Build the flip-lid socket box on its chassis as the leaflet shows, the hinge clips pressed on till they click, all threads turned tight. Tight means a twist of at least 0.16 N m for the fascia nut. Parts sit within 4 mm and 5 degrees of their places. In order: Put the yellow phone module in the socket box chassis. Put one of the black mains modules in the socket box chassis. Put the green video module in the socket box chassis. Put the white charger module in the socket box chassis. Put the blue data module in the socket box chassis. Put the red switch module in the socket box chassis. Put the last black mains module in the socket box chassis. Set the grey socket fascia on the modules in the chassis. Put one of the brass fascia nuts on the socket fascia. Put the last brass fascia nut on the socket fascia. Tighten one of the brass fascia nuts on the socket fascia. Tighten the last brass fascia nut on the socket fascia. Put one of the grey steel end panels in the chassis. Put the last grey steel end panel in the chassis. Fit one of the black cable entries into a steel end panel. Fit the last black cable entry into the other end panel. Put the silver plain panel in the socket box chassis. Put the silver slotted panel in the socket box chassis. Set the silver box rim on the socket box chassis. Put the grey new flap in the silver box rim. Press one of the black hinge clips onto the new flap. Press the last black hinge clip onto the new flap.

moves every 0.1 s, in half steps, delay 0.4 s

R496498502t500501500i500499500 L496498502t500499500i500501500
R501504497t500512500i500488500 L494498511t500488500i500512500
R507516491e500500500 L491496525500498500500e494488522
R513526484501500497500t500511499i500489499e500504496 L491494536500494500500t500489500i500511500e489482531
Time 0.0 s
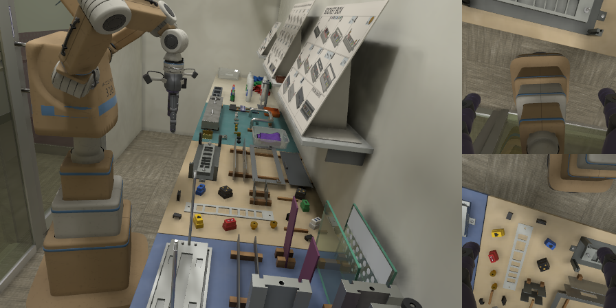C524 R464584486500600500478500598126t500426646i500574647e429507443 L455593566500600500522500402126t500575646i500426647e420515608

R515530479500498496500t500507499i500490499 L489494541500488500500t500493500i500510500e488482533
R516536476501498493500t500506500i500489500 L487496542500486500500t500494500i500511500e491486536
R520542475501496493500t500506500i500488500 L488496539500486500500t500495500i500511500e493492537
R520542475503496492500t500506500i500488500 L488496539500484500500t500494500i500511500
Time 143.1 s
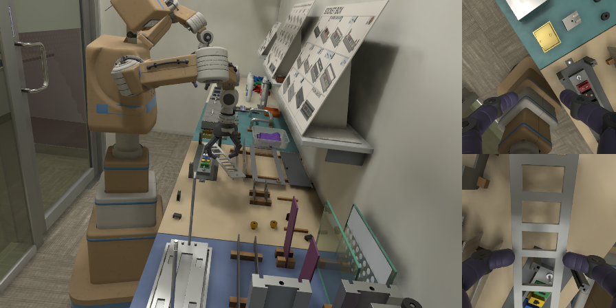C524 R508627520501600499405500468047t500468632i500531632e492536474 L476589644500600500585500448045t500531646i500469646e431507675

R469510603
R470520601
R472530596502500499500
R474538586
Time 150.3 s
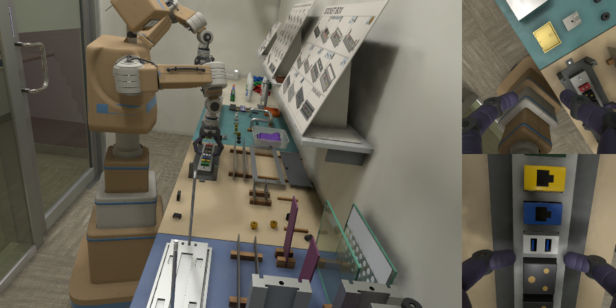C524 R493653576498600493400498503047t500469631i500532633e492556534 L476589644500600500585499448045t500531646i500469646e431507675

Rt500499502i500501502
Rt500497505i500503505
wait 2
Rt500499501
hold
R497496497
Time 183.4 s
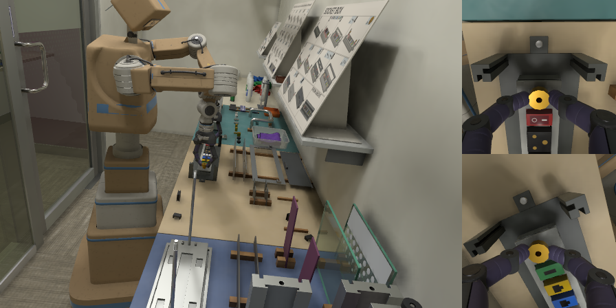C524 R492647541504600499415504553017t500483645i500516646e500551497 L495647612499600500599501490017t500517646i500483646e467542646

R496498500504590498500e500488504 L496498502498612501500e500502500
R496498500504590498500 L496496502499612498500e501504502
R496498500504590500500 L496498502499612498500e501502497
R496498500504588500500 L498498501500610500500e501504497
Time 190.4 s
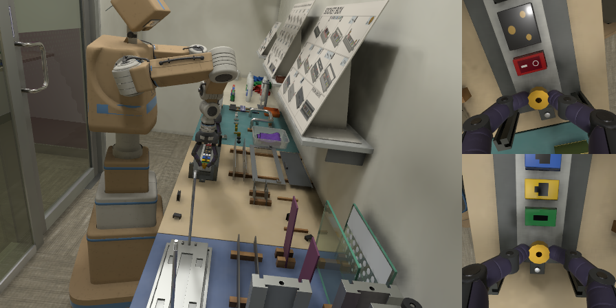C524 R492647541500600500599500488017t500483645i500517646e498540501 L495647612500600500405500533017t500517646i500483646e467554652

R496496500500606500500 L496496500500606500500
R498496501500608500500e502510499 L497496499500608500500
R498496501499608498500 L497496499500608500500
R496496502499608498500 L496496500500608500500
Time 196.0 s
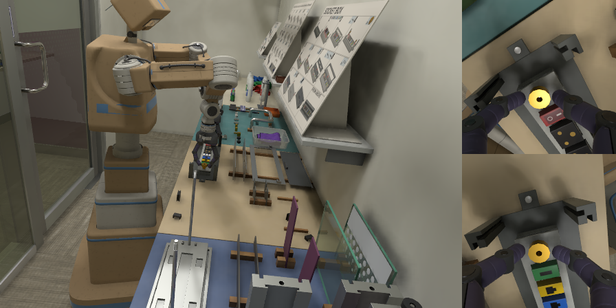C524 R492647541500600500402500522029t500476646i500522647e499545498 L494647612500600500591500458029t500523646i500477646e467552652

R497498499500388500500 L497498499500388500500e500498496
R498498501500388500500 L498498501500386500500e500498496
R497498499499388498500e501500502 L498496501500388500500e500500500
R498496501499386498500 L496498500500386500500e501502497
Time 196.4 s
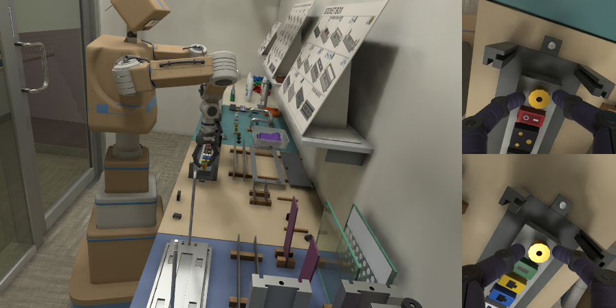C524 R492647541500600500419500442029t500476646i500522647e499542500 L495647612500600500592500540029t500523646i500477646e467554652

R496498502500388500500 L497498499500388500500e501506497
R498496501500388500500e500500500 L498496501500388500500e501498497
R497498499500388500500e502512495 L498498501500386500500
R497498499500386500500 L498496501500386500500e501498497
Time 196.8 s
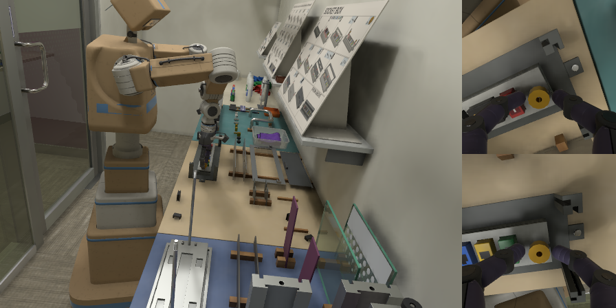C524 R492647541500600500488500401029t500476646i500522647e498541501 L495647612500600500533500594029t500523646i500477646e467554652

R498498501500388500500 L496498502500388500500e499500498
R498496501500386500500 L496496502500386500500e502500499
R498496501500394500500 L497498499500392500500
R498498501500434500500 L498498501500432500500
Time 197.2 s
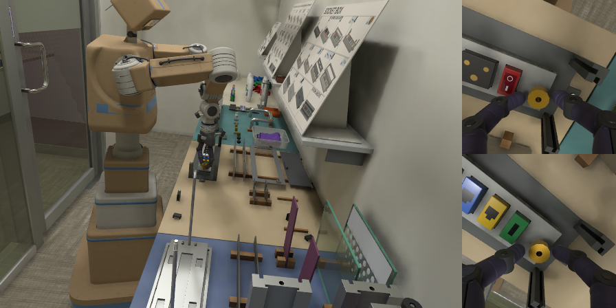C524 R492647541500600500565500424029t500476646i500522647e498541501 L495647612500600500453500588029t500523646i500477646e467554652

R498498501500472500500
hold
R498496501t500505500i500495500 Lt500496500i500505500
Rt500510500 Li500510500
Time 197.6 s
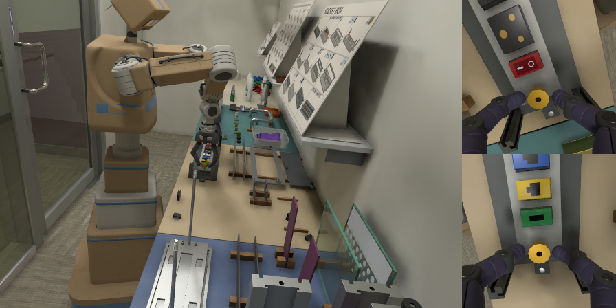C524 R492647541499600500600501492029t500476646i500522647e498539502 L495647612500600500404500528029t500523646i500477646e467555652

Rt500507500i500495500 Lt500496500i500506500
Rt500499500i500495500 Lt500496500i500499500
R498498501499500498500t500503498i500494498 Lt500499500i500502499
Rt500508496i500487495 Lt500495498i500510496
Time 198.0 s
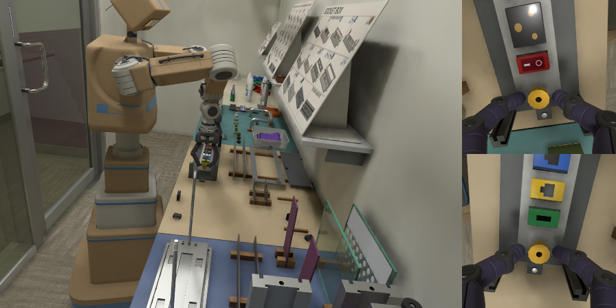C524 R492647541499600500600501505028t500477646i500522647e498538502 L495647612500600500401500516028t500522646i500478646e467555652

R497498499t500514495i500482492 Lt500491497i500518494
Rt500514495i500482492 Lt500494498i500513496
R497496499500508500500 L496498500499506498500t500496498i500509497e501490497
R497496499500544500500 L496496500499542498500e500484496
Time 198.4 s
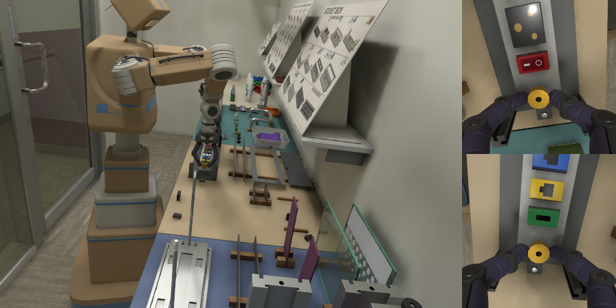C524 R492647541500600500600500505021t500480646i500518647e498538502 L495647612500600500401500516021t500518646i500481647e467555652

R497498499500582500500e504518490 L497496499500582500500t500495498i500510497
R498498501500602500500 L497498499500602500500t500494498i500512496e500482489
R497496499500606500500 L496498500500608500500t500493497i500513495
R498496501500606500500 L496496502500606500500t500491497i500515494
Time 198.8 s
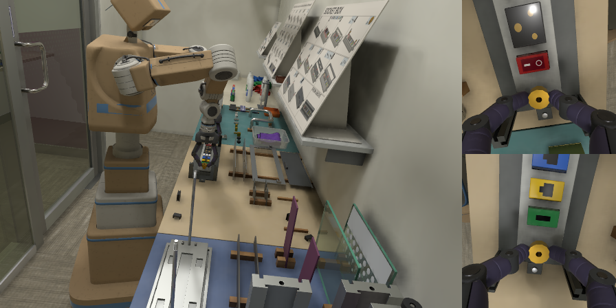C524 R492647541500600500600500503018t500482645i500517646e498538502 L495647612500600500402500518018t500518646i500483646e467555652

R498496501500608500500e502510499 L496496502500608500500t500490497i500517494
R496496502500606500500 L498496501500606500500t500489496i500519493
R496496502499608498500 L498496501500608500500
R498496501499608498500 L498498501500608500500e499476481
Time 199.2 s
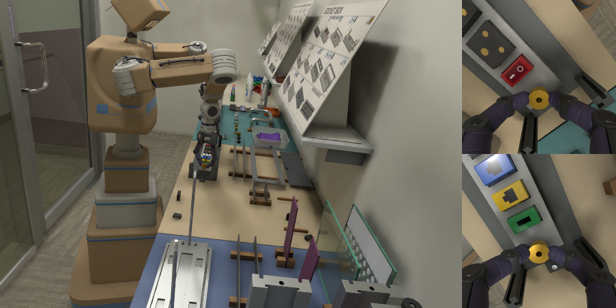C524 R492647541500600500581500441017t500483645i500516646e498541500 L495647612500600500433500574018t500518645i500483646e467550651

R498496501500608500500 L496496502500610500500
R498496501502606499500 L496496502500606500500e499488492
R498496501500606500500 L498498501500606500500
R496496502500606500500e502508499 L498496501500606500500e500502500
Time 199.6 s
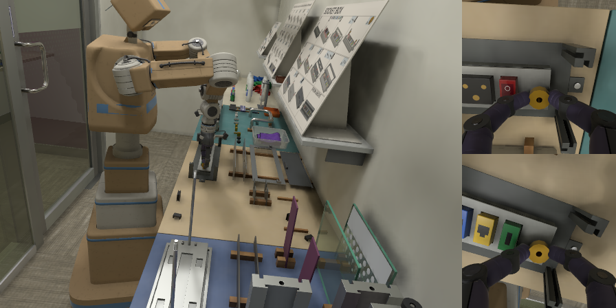C524 R492647541500600500516500401017t500483645i500516646e499544499 L495647612500600500504500600017t500517645i500484646e467546649

R496496502500606500500 L498496501500606500500e502508504
R498496501500608500500 L498498501500606500500
R498496501500606500500 L498496501499606498500e500500500
R498496501500608500500 L498496501499608498500
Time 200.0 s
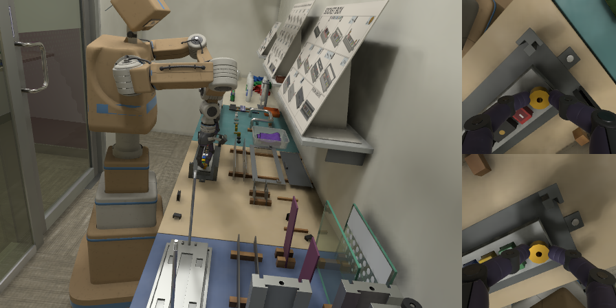C524 R492647541500600500442500419017t500483645i500516646e499547497 L495647612500600500574500567017t500518645i500484646e467542646

R498496501500608500500 L498498501500608500500e501504502
R498496501500606500500 L497496499500606500500e502508499
R498496501500608500500 L497496499500608500500
R498496501500606500500 L497496499500606500500e501502497
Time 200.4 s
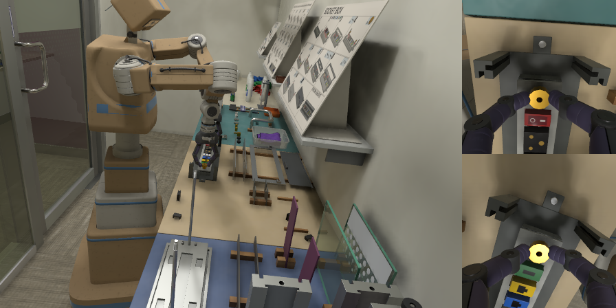C524 R492647541500600500402500482017t500483645i500516646e500549496 L495647612500600500600500497017t500518645i500484646e467543646

R498496501500606500500 L497496499500606500500
R498496501500608500500e500506500 L497498499498606501500e501504502
R498496501500608500500 L496496500498608501500e501506502
R498496501500608500500e500486504 L496496500500608500500
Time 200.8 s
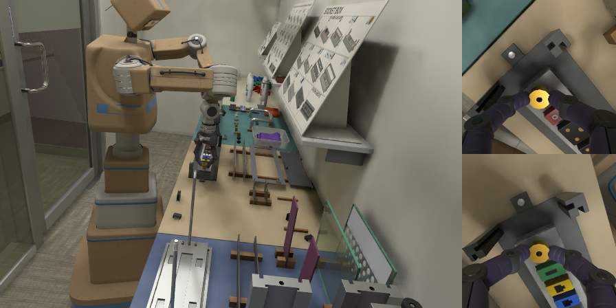C524 R492647541500600500418500557017t500483645i500517646e500552495 L495647612500600500568500427017t500517645i500484646e467542646

R498496501500608500500 L496496500500608500500e500500500
R498496501499608498500 L496496500500608500500
R498496501500608500500 L496498500498608501500
R498496501500608500500 L496496500498608501500
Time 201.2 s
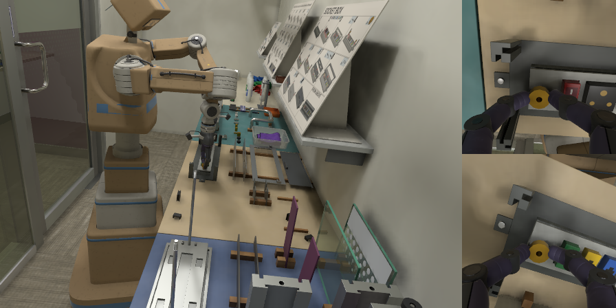C524 R492647541500600500481500598017t500483645i500516646e500553495 L495647612499600500499500400017t500517645i500484647e467543646

R498496501500600500500e501508497 L496496500500600500500
R496496502500562500500 L496496502500562500500
L496496502
L496496502498504501500
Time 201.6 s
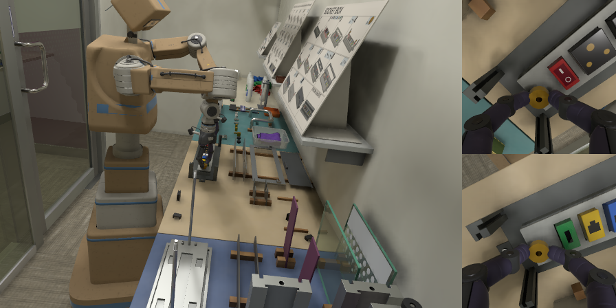C524 R492647541500600500556500583017t500483645i500516646e500553495 L495647612500600501429500430017t500517645i500484647e466541644

hold
Lt500491497i500517493
Lt500489496i500519492
hold
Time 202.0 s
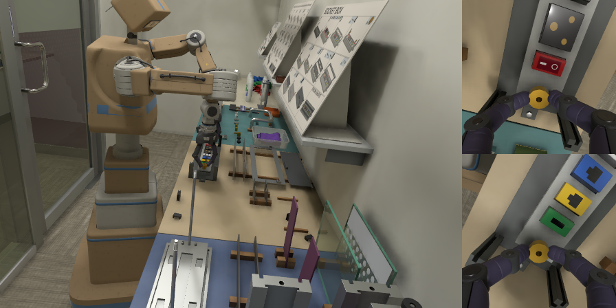C524 R492647541499600500588501548017t500483645i500516646e500555494 L495647612500600500404500471017t500517645i500484647e466539642

hold
R496494502
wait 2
Rt500510497i500488496 Lt500492497i500514494
Rt500503499i500496499 Lt500497499i500505498
Rt500499500i500501500 Lt500501500i500499500
Rt500497500i500503500 Lt500503500i500497500
Rt500496500i500503500 Lt500505500i500496500
L498498501
Lt500502500
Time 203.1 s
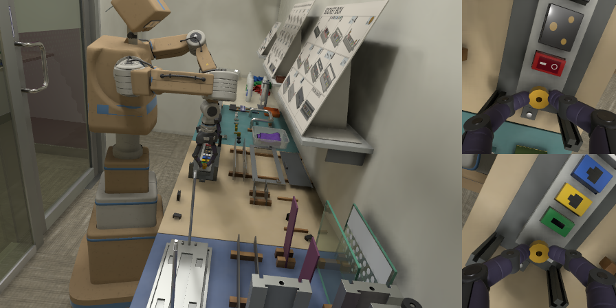C524 R492647541499600500587501549018t500483646i500517646e500555494 L495647612500600500404500471018t500517645i500483647e466539643

Rt500499500i500502500 Li500498500
Rt500499500 Lt500501500
Rt500499500
R497498499499494498500t500499500i500501500 L498498501500492500500
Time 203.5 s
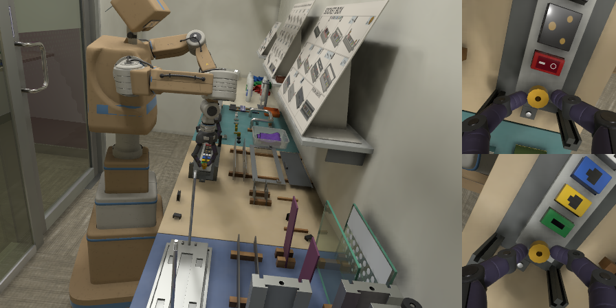C524 R492646541499600500587501549025t500479646i500520646e500554494 L494647612500600500404500471026t500522646i500479647e466538643

R497498499499458498500 L498498501500456500500
R498498501500418500500 L498498501502418499500
R498498501500396500500e501488502 L498498501502398499500
R498496501500394500500 L498498501500394500500
R498496501500392500500 L498496501500392500500
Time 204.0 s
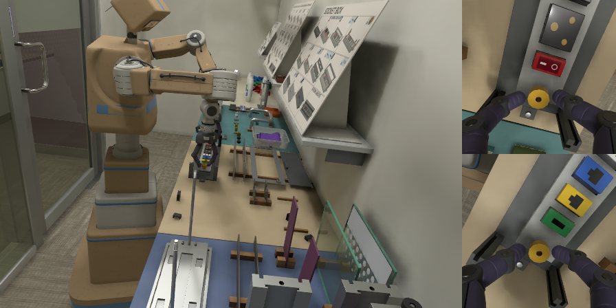C524 R492647541500600500585500552028t500477646i500522646e500554494 L495647612500600500406500466029t500523646i500477647e466539643

R496498502500392500500 L496498500500392500500
R498498501500394500500e499486507 L498498501502392499500
R498498501500394500500 L498498501500392500500
R498496501500392500500 L496498502500392500500
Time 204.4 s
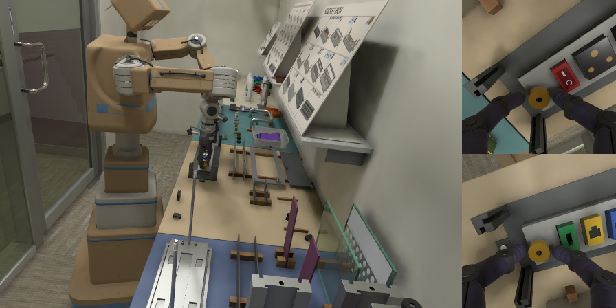C524 R492647541500600500528500596029t500477646i500522646e500552495 L495647612499600500453500412029t500523646i500477647e467542646

R496496502500392500500 L496498502502394499500
R496496500499392498500e499486507 L498498501502392499500
R497498499499394498500 L498498501500394500500
R498498501500394500500 L496498500500394500500
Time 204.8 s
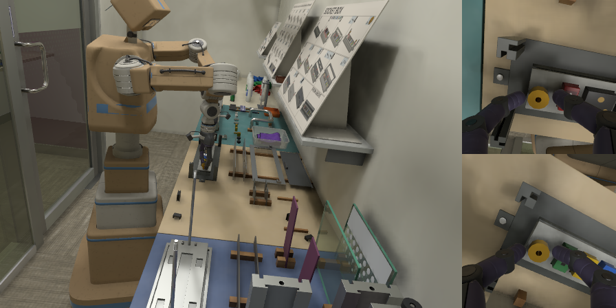C524 R492647541500600500453500588029t500477646i500522646e500550496 L495647612499600500529500404029t500523646i500477647e467548649

R498496501498392501500 L497496499500392500500e500508500
R498496501499394498500 L497498499500394500500
R498498501499394498500e497486510 L498496501500392500500e500498496
R497498499500394500500 L496498502500392500500e499496498
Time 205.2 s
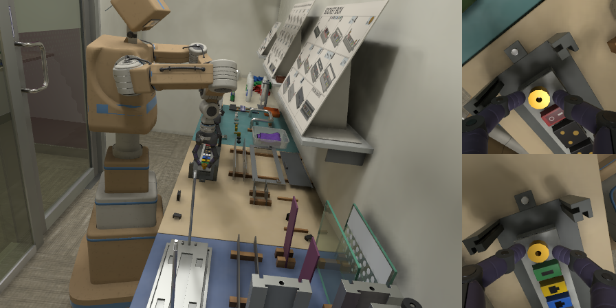C524 R492647541500600500404500529029t500477646i500522646e499548497 L495647612500600500588500452029t500523646i500477647e467553651

R497496499500392500500 L496496502500392500500e499494498
R498496501500394500500 L496498500500394500500
R498498501500392500500 L498498501500392500500e501502497
R498498501500394500500 L498498501500392500500e503500497
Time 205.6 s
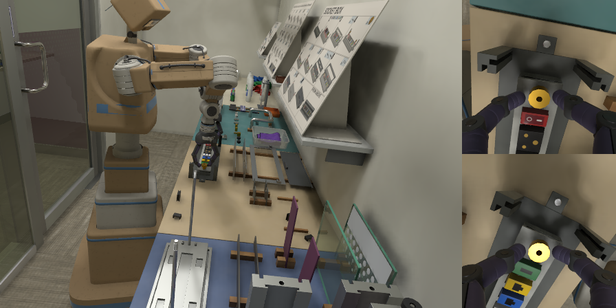C524 R492647541500600500411500454029t500477646i500522646e499545498 L495647612500600500596500528029t500523646i500477647e467554652

R498498501500394500500 L498496501500392500500e502494495
R496498502500394500500 L497498499500394500500
R498496501499392498500 L498496501500392500500e501500497
R497498499500394500500e498506496 L496500502500394500500
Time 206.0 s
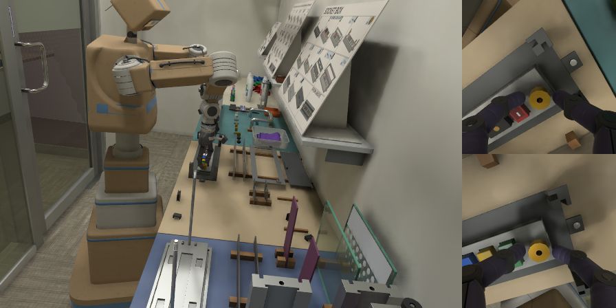C524 R492647541500600500469500405029t500477646i500522646e499543499 L495647612500600500549500587029t500523646i500477647e467554652

R497496499500394500500 L498496501500392500500e501500497
R498496501500394500500 L497496499500392500500e502496495
R498496501500394500500 L498496501500394500500e500496496
R497498499500394500500 L496498502500394500500
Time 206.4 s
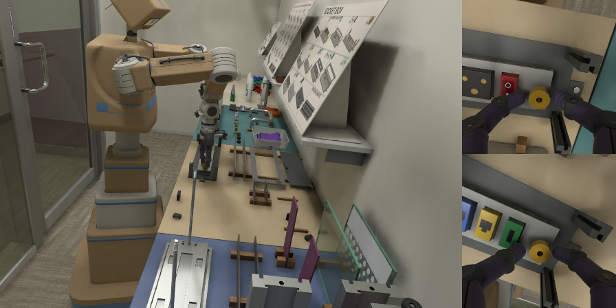C524 R492647541500600500544500410029t500477646i500522646e498540501 L495647612500600500473500596029t500523646i500477647e467554652

R498498501500400500500 L498498501500400500500e500512500
R498498501500436500500 L496498502500436500500
R498496501500474500500 L497498499500474500500
hold
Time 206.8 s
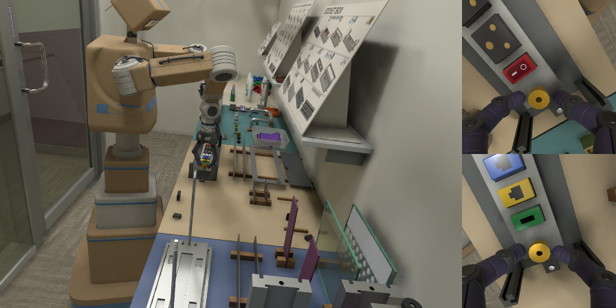C524 R492647541499600500594501466029t500477646i500522646e498539502 L495647612500600500413500550029t500523646i500477647e467554651

Rt500505500i500496500 Lt500495501i500506500
Lt500490501
Ri500496500 Lt500496500
Ri500496500 Li500506500
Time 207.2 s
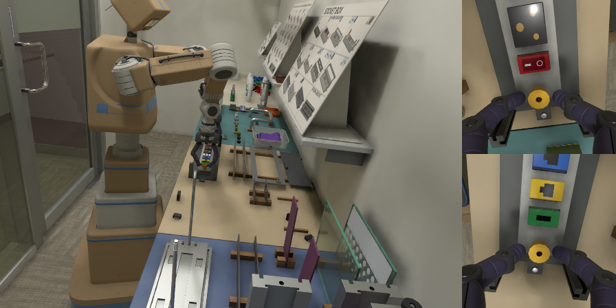C524 R492647541500600500600500504029t500477646i500522646e497538503 L495647612500600500401500514029t500523646i500477647e467555652

Rt500502499i500497499 Lt500495498i500509497
Rt500507497i500490496 Lt500489496i500515494
Rt500512495i500483493 Lt500484494i500520491
Rt500513495i500482493
R498498501500508500500 L496496502499506498500t500489496i500514494
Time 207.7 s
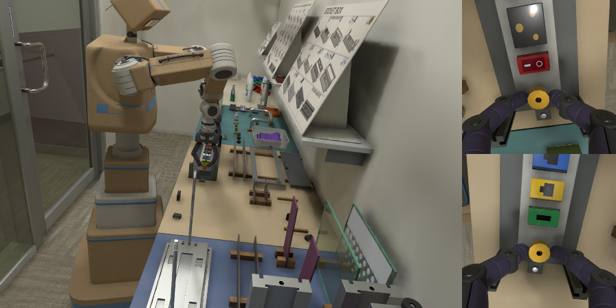C524 R492646541500600500600500504022t500481646i500519647e497538503 L495647612500600500401500514021t500519647i500481648e467555652

R498498501500544500500 L496496502499542498500
R498496501500582500500 L498496501500582500500i500515494e500476489
R497496499500602500500 L497496499500604500500t500489496i500516494
R497498499499606498500 L497496499500608500500t500488496i500518493
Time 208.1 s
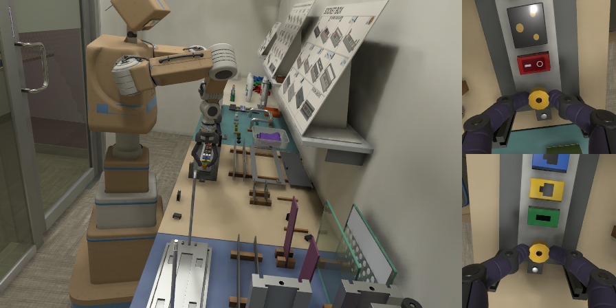C524 R492647541499600500600501504019t500482645i500518646e497538503 L495647612500600500401500514018t500517646i500483647e467555652

R496498500499608498500 L498496501500608500500t500487495i500520492
R496496500500606500500 L498496501500606500500t500486495
R496496500500608500500 L498496501500608500500e499476487
R498498501500606500500 L497496499500604500500
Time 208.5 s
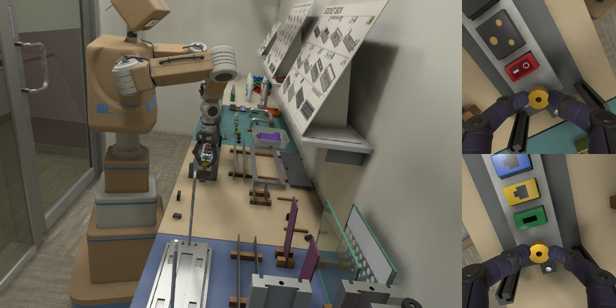C524 R492647541499600500590501456017t500483645i500517646e498540501 L495647612500600500419500559017t500517646i500483647e467552651

R498498501500608500500e502510495 L497496499500608500500
R496496502502608499500 L497496499500608500500
R496496502499608498500 L497496499500608500500
R496498502500608500500 L497496499500608500500e500492494
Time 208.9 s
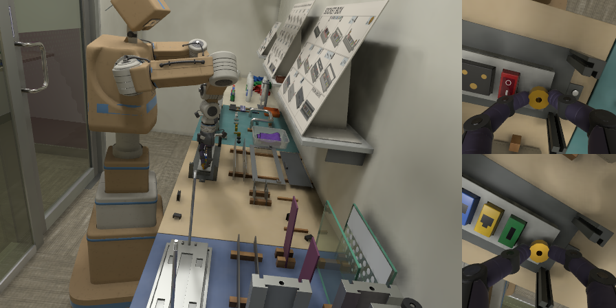C524 R492647541500600500534500406017t500483645i500517646e499543499 L495647612500600500484500599017t500517646i500483647e467547649

R498496501500606500500 L498496501498606501500e501504502
R498496501500606500500 L498496501498606501500
R496496502500608500500e501510497 L496496500500608500500e500498496
R496496502500608500500 L496496500499608498500e501504502
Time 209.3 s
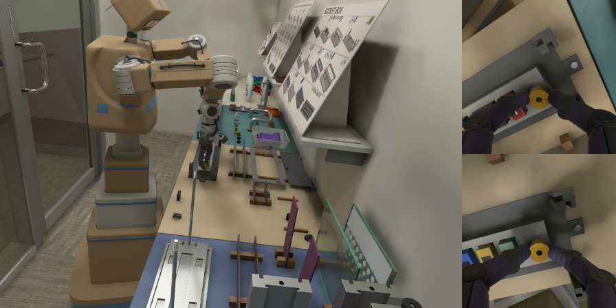C524 R492647541500600500457500410017t500483645i500517646e499545498 L495647612500600500558500581017t500517646i500484647e467543646

R496498502500606500500 L496496500500606500500
R496496502500606500500 L496496502500606500500e501504497
R496496500499608498500 L496496502500608500500
R496496502499606498500 L496496502500606500500e501504502
